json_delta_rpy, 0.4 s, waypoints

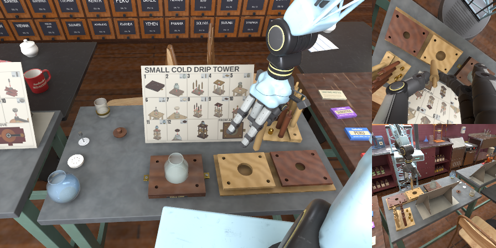R 525 -1 234, 0 0 -100, -63 77 0, 15, tips 0 -20 175, 30 102 174, 0 18 178, -30 102 174. Camera -33 167 765, 70 9 -71, 13 -99 1

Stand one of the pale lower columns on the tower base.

{"arm": {"position": {"x": -75.1, "y": 131.6, "z": 17.3}, "rotation": {"roll": 0.7, "pitch": 0.7, "yaw": 0.4}, "grip": 0.00, "thumb": {"thumb_x": 0.0, "thumb_y": 22.7, "thumb_z": -9.8}, "index": {"index_x": 0.0, "index_y": 6.0, "index_z": -4.2}, "middle": {"middle_x": 0.0, "middle_y": -36.0, "middle_z": -19.0}, "ring": {"ring_x": 0.0, "ring_y": 6.0, "ring_z": -4.2}}}
